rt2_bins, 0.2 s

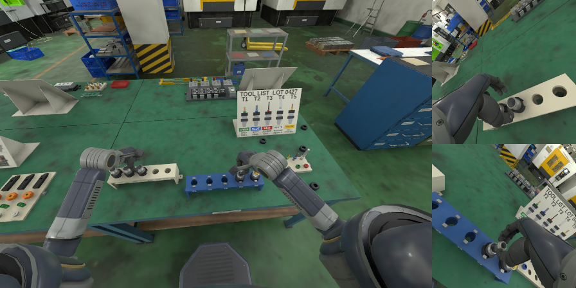R 426 -153 177, 0 1 -100, 99 14 0, 17, tips 16 31 124, 24 61 125, 6 64 125, -10 43 56, -22 42 51. L 503 332 166, 0 0 -100, -98 -17 0, 46, tips 16 -16 124, 23 -77 125, 6 -77 125, -10 -40 66, -21 -39 59. Base. Camera 110 -7 741, 64 -6 -77, -9 -100 0

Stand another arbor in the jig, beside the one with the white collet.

0 128 128 128 128 128 128 251 128 128 128 128 128 128 128 128 128 128 128 128 128 128 128 128 128 128 128 128 128 132 128 128 128 128 128 128 128 128 128 128 128 128 128 128 128 128 128 128
